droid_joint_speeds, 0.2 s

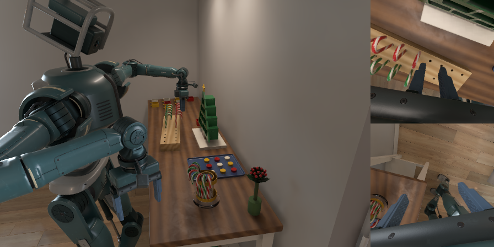R joints 113 90 -109 134 -87 93 -86, 301 -344 240, 0 0 -100, -77 -64 0, 96. L joints 114 92 -120 99 -91 87 -156, 350 522 187, -4 -1 -100, 30 -96 -1, 25. Torso joints 474. Base. Camera 458 -819 679, -6 91 -40, 100 6 -3

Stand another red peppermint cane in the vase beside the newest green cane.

[0.00, 0.00, 0.00, 0.00, 0.00, 0.00, 0.00, 0.13, -0.12, 0.04, 0.03, -0.38, 0.01, -0.09, -0.93, 0.77, 0.000, 0.000, 0.000, 0.00]
